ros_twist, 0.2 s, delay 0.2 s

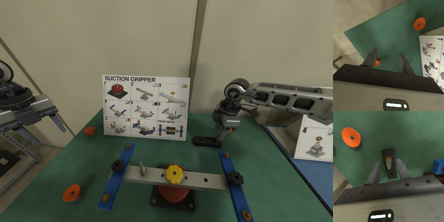R 474 -189 79, -1 0 -100, -100 -2 1, 44. L 330 411 172, 0 0 -100, 82 -57 0, 57. Base. Head 5 38. Camera 126 8 453, 79 7 -61, 9 -100 0

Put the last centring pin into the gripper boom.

right_twist: {linear: {x: -0.001, y: -0.001, z: -0.046}, angular: {x: 0.00, y: 0.00, z: 0.00}}
right_gripper: {position: 0.044}
left_twist: {linear: {x: 0.000, y: 0.000, z: 0.000}, angular: {x: 0.00, y: 0.00, z: 0.00}}
left_gripper: {position: 0.057}
cmd_vel: {linear: {x: 0.000, y: 0.000}, angular: {z: 0.00}}
head: {pan: 0.00, tilt: 0.00}
